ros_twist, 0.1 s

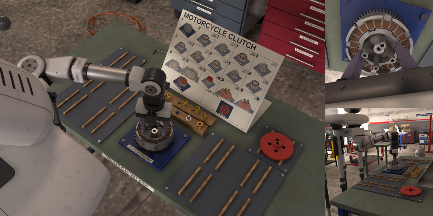R 598 -1 66, 0 1 -100, 44 -90 -1, 63. Base. Camera 34 -474 1026, 51 40 -76, 62 -79 0

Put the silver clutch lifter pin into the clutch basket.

twist: {linear: {x: 0.000, y: 0.000, z: 0.120}, angular: {x: 0.00, y: 0.00, z: 0.00}}
gripper: {position: 0.063}
cmd_vel: {linear: {x: 0.000, y: 0.000}, angular: {z: 0.00}}
